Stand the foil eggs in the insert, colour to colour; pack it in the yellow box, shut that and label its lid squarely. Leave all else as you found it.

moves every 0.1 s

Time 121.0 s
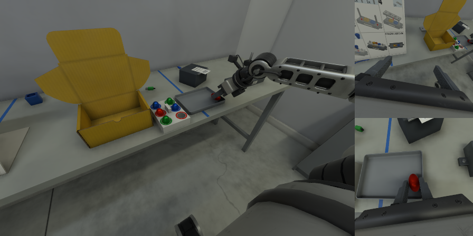C542 R544579376464579550579498561028e612533295 L397532247500558582600498501110e395561163 E472542

hold
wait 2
R499513497496499501508
hold
R501513498496500500500
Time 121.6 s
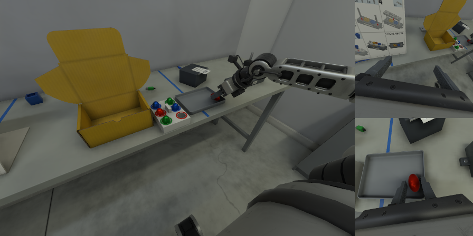C542 R544579375463578550579498562036e613533295 L397532247500558582600498502110e395560163 E472542

hold
R503507499
R505496498
R508480498
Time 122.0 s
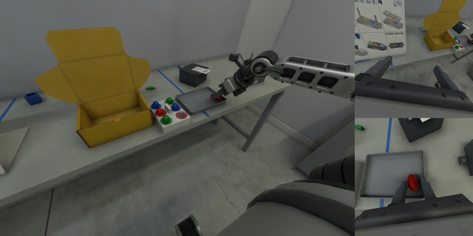C542 R545578374463580548579499562036e613533294 L397532247500558582600498501110e395560163 E472542

R509461499
R509461498
R506474499
R503486500
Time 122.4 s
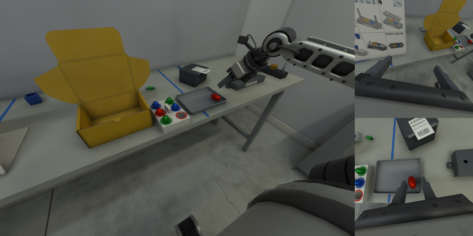C542 R548563374463580547579500562036e613533293 L397531247500558582600498502110e395560163 E472542

R501493500
R501497500
hold
hold
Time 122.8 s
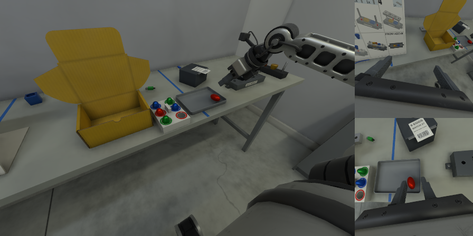C542 R548562374463580547579500562036e613532293 L397532247500558582600498501110e395560163 E472542

hold
hold
hold
hold
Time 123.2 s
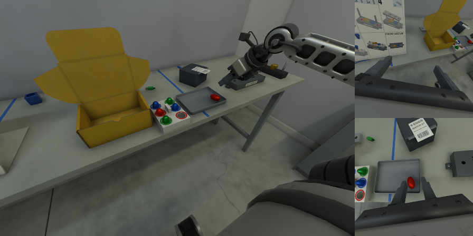C542 R548562374463580547579500562036e613532293 L397532247500558582600498501110e395560163 E472542

hold
hold
hold
hold
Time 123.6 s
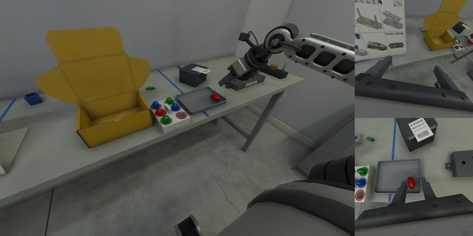C542 R548562374463580547579500562036e613532293 L397532247500558582600498502110e395560163 E472542

R497507497500497500505
R494514494500495500500
R493517493500494500500
R493515494500495500500
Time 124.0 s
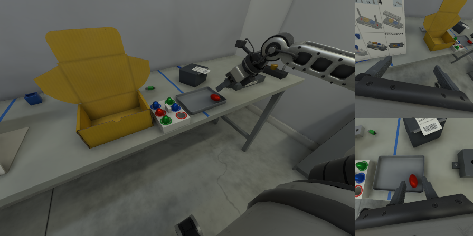C542 R546568372460580545574500567041e614533292 L397532247500558582600498502110e395560163 E472542

R495510496500496500500
R497505498
hold
hold
hold
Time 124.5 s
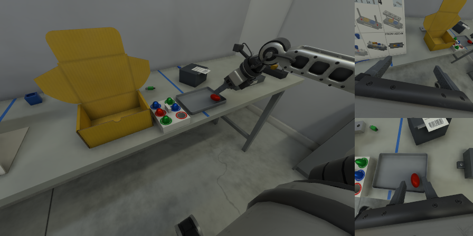C542 R545570371459580543572500569041e614533292 L397532247500558582600498502110e395560163 E472542

R498507499
R495515499
R493523502
R493525504
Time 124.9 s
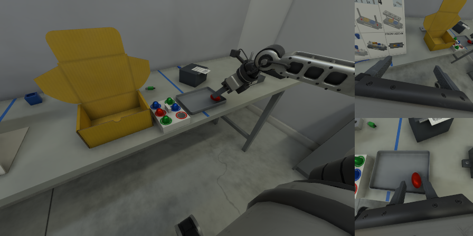C542 R543575371459580543572500569041e613533293 L397532247500558582600498502110e395560163 E472542

R495521504
R498513503
R499507501
hold
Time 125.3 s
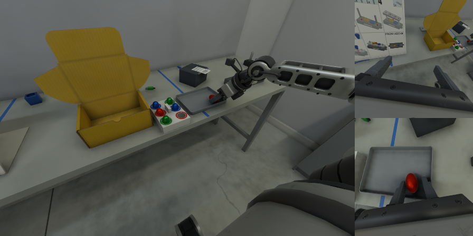C542 R542582372459580544572500569041e612533295 L397532247500558582600498502110e395560163 E472542

hold
R500500500500499500486
hold
R500500500500500500500
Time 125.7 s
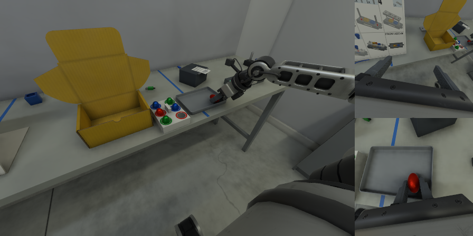C542 R541582372458580543572500570029e612533295 L397532247500558582600498501110e395560163 E472542

R500500500500500500497
hold
hold
R499491500499500501500
R497480499499500502500
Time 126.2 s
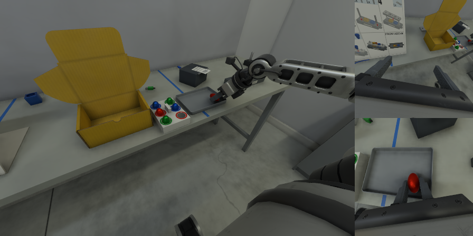C542 R541579372457580542572501570028e612533295 L397532247500558582600498502110e395560163 E472542

R494469496497500504500
R490464493494499507500
R485470488491498509500
R480479483489498511500
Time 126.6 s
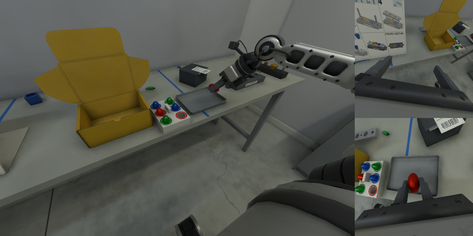C542 R536566368448578534570516570028e612532295 L397532247500558582600498502110e395560163 E472542

R478486481488498511500
R477491480486497509500
R477496479485497507500
R477499479484497506500
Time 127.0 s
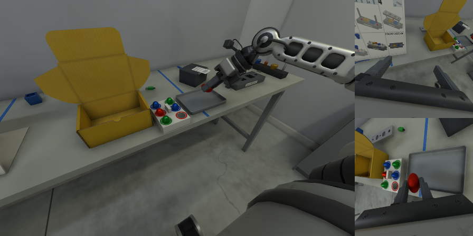C542 R526563359437576516564539566028e610531298 L397532247500558582600498502110e395560163 E472542

R477500479484497506500
R477500480484497506500
R477500479484497505500
R477500479483497504500e489495512
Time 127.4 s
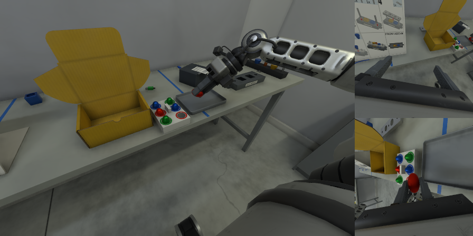C542 R516563350431572494557559557028e607530303 L397532247500558582600498502110e395560163 E472542

R478501480483496503500e488495513
R478502481483496502500e486495515
R479503481484496500500e485498516
R481503482485496498500
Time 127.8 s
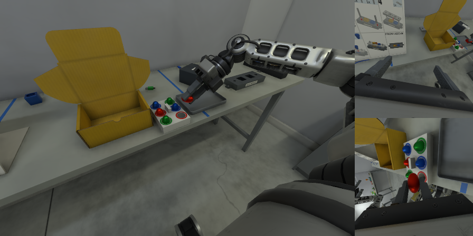C542 R507564342431567473553573544028e601529310 L397532247500558582600498502110e395560163 E472542

R486503486488497498500
R490502491492498499500
R495501495496499499500
R497501497498500500500
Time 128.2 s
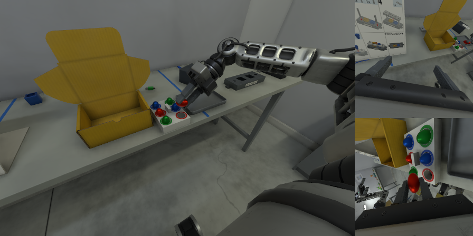C542 R503564338433565464553576537028e597528314 L397532247500558582600498502110e395560163 E472542

R499500499499500500500
hold
R500500500
hold
R500500500497502499500
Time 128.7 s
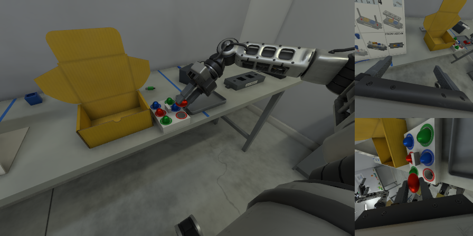C542 R503564338433564464553576537028e596528314 L397532247500558582600498502110e395560163 E472542

R500500500485515492500
R500501500471528484500
R500500500465534480500
R500499500463535479500
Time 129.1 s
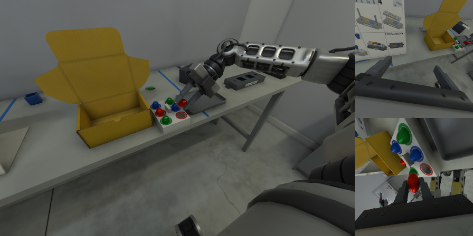C542 R503565338432564464572569488028e596528314 L397532247500558582600498502110e395560163 E472542

R500500500463535479500e499493500
R500500500463536480500
R500500500463536480500
R500501500466533481500
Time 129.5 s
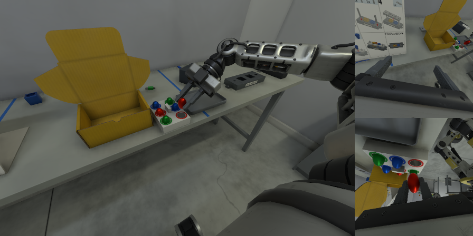C542 R503564338432564464562522424028e596525314 L397532247500558582600498502110e395560163 E472542

R499505500479521488500
R499511500492508495500
R500519500498501499500
R500523500
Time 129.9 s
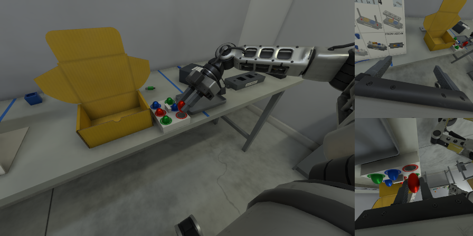C542 R502569338433564464547500412028e596526314 L397532247500558582600498502110e395560163 E472542

R500519499
R500512499500500500508
hold
R500502500
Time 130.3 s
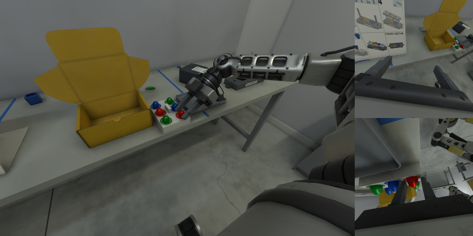C542 R502575338433564463547500412036e595527314 L397532247500558582600498502110e395560163 E472542

hold
hold
hold
hold
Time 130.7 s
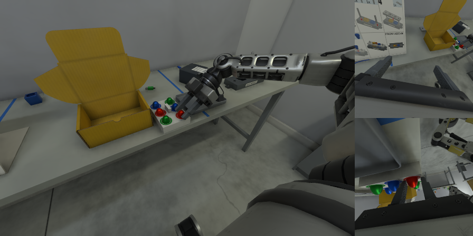C542 R502575338432564463548500412036e595528315 L397532247500558582600498501110e395560163 E472542

hold
R500497501502499499500
R499492501504498497500
R498484501507496496500e496488502
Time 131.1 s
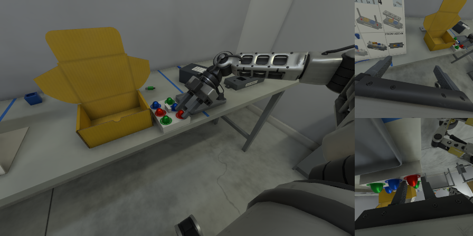C542 R502573338434566464549501413036e595527315 L397532247500558582600498502110e395560163 E472542

R498480502509495494500
R499483502508496495500
R499489501507495498500
R500494500515482506500
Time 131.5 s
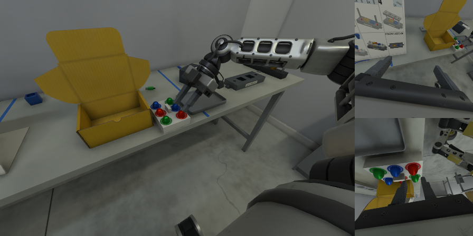C542 R502567339441574468555508417036e593522315 L397532247500558582600498501110e395560163 E472542

R499498500526467513500
R500500500531460517500
R500500500532459518500
R500500500532459518500
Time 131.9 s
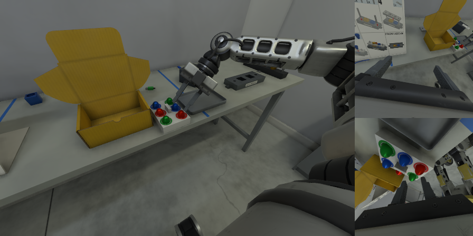C542 R502566339442575469581550468036e594524316 L397532247500558582600498502110e395560163 E472542

R500500500532458518500
R500500501532458518500e499502501
R500500501532459518500
R500500500532459517500
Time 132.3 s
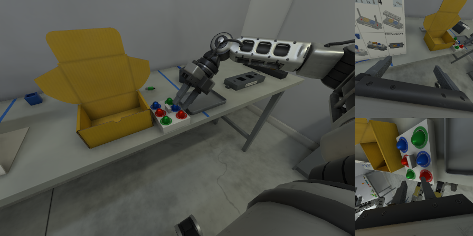C542 R502566339442575468566567535036e593526316 L397532247500558582600498502110e395560163 E472542

R500501499532459517500
R500500500532459518500
R500500500532458518500
R500500500532458518500
